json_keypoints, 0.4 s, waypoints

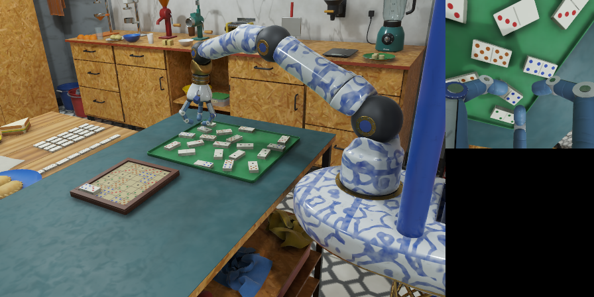R 690 -142 46, 10 7 -99, 100 -1 10, 37, tips 0 -27 133, 23 14 133, -23 13 133. Base. Camera -110 892 546, 51 -75 -42, -84 -54 -5
{"arm": {"points": [678.4, -150.3, 165.4, 661.7, -141.1, 43.5, 718.8, -142.0, 49.1], "thumb": [0.0, -26.8, 132.6], "index": [22.9, 13.6, 132.8], "middle": [-22.9, 13.4, 132.8]}, "base": [0.0, 0.0, 0.000]}

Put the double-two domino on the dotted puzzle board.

{"arm": {"points": [679.4, -229.3, 150.2, 659.6, -224.3, 28.4, 717.2, -225.4, 32.8], "thumb": [0.0, -26.6, 132.9], "index": [23.1, 13.8, 132.9], "middle": [-23.1, 13.6, 132.9]}, "base": [0.1, -0.1, 0.000]}
